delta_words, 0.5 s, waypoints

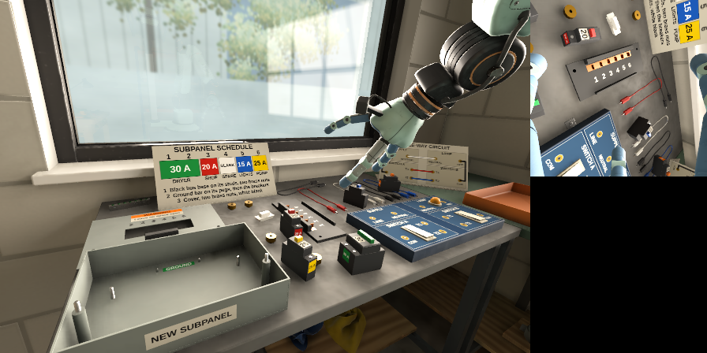R 192 109 511, -43 74 52, 36 -39 85, 142, tips 0 -82 147, 71 41 147, -71 41 147. Base. Camera 330, 1 30 95, 100 -5 0

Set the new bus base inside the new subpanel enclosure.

R left 23 down 39 away 41 tipaway 4 ccw 30 tipright 33t500500500i500500500m500500500
